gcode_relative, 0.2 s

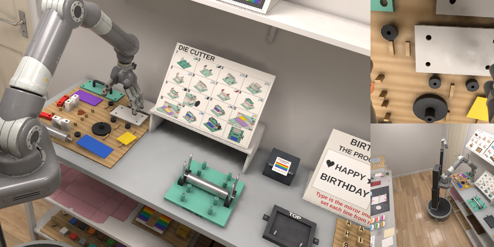R 523 399 85, -3 3 -100, 60 -80 -4, 152, tips 0 -92 176, 30 89 178, 0 90 178, -30 89 178. Camera 45 -854 1011, 45 66 -60, 88 -46 15

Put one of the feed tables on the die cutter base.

G91 G1 X-3.9 Y6.7 Z-21.5 A0.1 B0.2 C0.0 S152.3
